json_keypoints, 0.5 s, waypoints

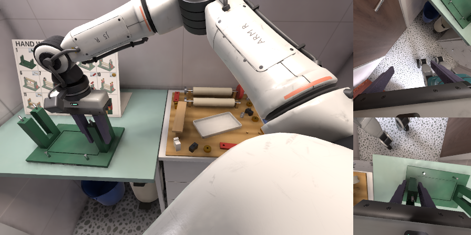R 522 -139 955, -1 0 -100, 79 62 0, 40. L 335 286 1177, 0 0 -100, 0 -100 0, 128. Base. Head -48 42. Camera 126 -62 1335, 50 -55 -67, -74 -67 0
{"right": {"points": [523.0, -139.2, 1074.9, 498.7, -157.4, 955.0, 545.9, -120.3, 954.8]}, "left": {"points": [335.2, 286.1, 1296.6, 335.5, 211.9, 1176.7, 335.4, 359.9, 1176.5]}, "base": [0.0, 0.0, 0.000], "head": [-0.831, 0.734]}

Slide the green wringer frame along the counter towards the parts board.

{"right": {"points": [522.9, -138.8, 1062.4, 499.4, -157.3, 942.3, 546.6, -120.1, 942.4]}, "left": {"points": [335.2, 286.0, 1296.6, 335.5, 211.9, 1176.7, 335.3, 359.9, 1176.5]}, "base": [-0.1, 0.0, 0.000]}
